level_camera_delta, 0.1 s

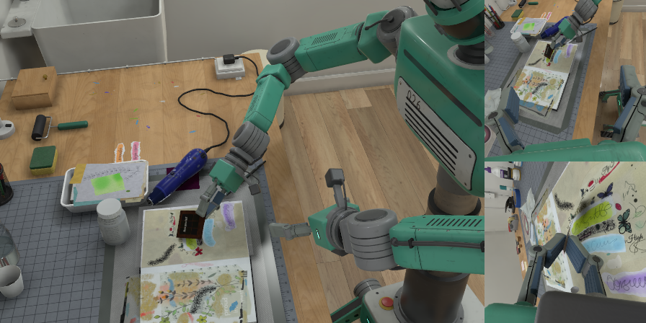R -152 1023 1014, -57 52 -64, 35 86 38, 2. L 72 759 740, -40 51 76, 88 -2 48, 116. Base. Camera 1851, -3 65 76, 100 5 0

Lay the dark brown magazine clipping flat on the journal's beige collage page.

R506514507501501499498 L500500500500500500500 B500500500
